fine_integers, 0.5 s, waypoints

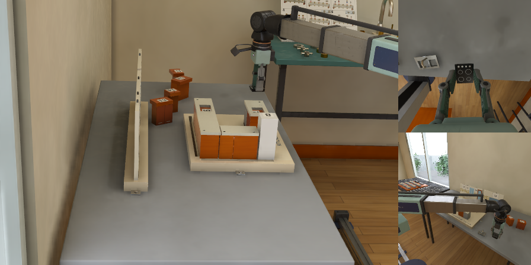R 516 -615 45, 1 -1 -100, 12 -99 2, 37. Camera 896 1551 717, -8 -93 -37, -100 6 5
51631,-61509,4485,31214,1858,116,3703

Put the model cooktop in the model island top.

54066,-45455,9714,28734,11696,880,37
